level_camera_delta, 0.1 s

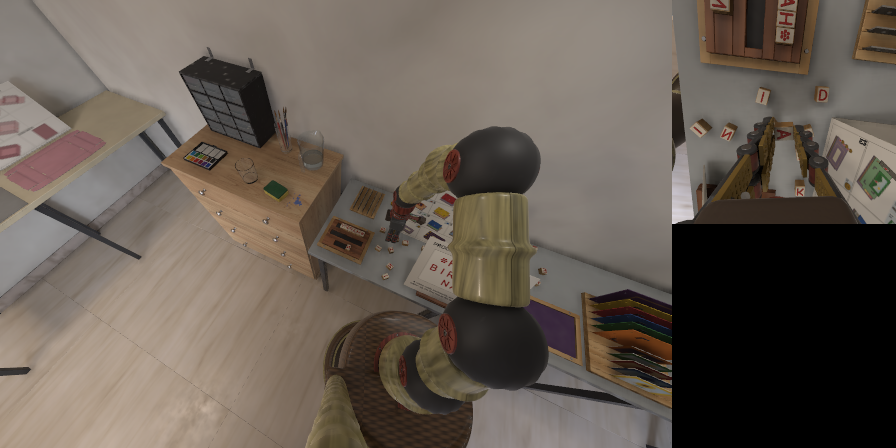R 242 862 445, 4 100 -1, 29 0 96, 25. Base. Camera 960, 0 86 50, 100 0 0

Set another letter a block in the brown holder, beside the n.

R433505496500507502495 B500500500
